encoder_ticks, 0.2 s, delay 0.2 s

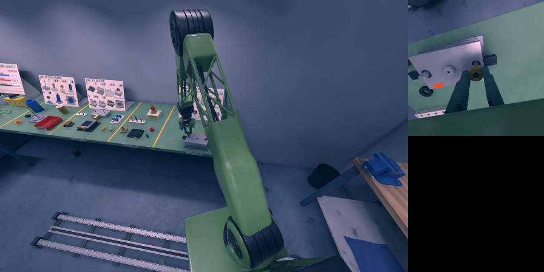R joints -9 45 115 0 20 32, 775 118 108, 0 0 -100, 38 93 0, 27. Torso joints 816. Base. Camera 18 176 858, 68 -16 -72, -23 -97 0
1941,2566,3351,2045,2275,2411,27,816,0,0,2048

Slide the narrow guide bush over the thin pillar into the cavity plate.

1940,2575,3351,2045,2266,2411,0,816,0,0,2048
